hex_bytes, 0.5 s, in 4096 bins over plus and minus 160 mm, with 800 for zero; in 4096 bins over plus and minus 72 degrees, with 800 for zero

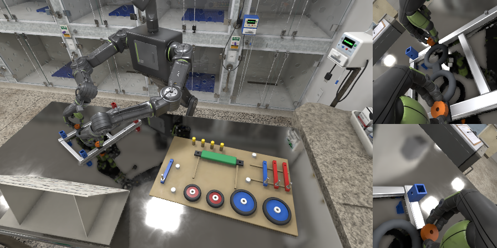R -558 682 706, -5 100 -1, -99 -5 -13, 19, tips 14 30 124, 24 64 125, 6 62 125, -10 42 56, -22 41 51. L -410 680 587, -4 100 3, 90 5 -44, 20, tips 14 -29 124, 24 -64 124, 5 -64 125, -10 -43 56, -22 -41 51. Base. Camera 725, 1 69 73, 100 -1 0

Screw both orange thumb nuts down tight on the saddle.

7FF8067FE81581D5EBB037CC6E38428158D18238028B88298027ED8108008008007CE8098097F57E75E6AE97FE9168398107628177FA76E81A80180F80E800800800800800800
